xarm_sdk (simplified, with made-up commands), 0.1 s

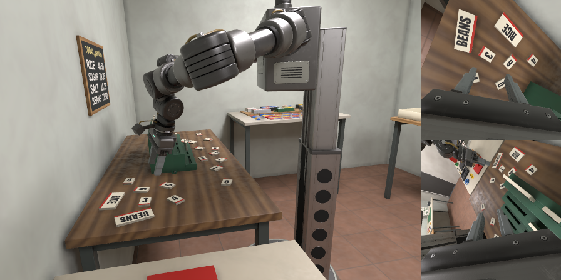R 540 -54 283, -29 74 -61, 82 -14 -55, 29. L 502 336 131, 31 -8 -95, 50 -83 24, 62. Base. Camera 239 1108 419, 10 -96 -25, -100 -9 -4
right.set_servo_cartesian([539.8, -53.5, 283.4, -137.8, -34.9, 53.2])
right.set_gripper_position(223)
left.set_servo_cartesian([502.4, 335.6, 130.8, 166.0, -12.6, 33.9])
left.set_gripper_position(477)
base.move(0.0, 0.0, 0.0)

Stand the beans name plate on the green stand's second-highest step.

right.set_servo_cartesian([519.9, -51.3, 279.7, -130.3, -29.4, 44.7])
right.set_gripper_position(231)
left.set_servo_cartesian([506.2, 383.3, 93.1, 175.4, -24.7, 31.9])
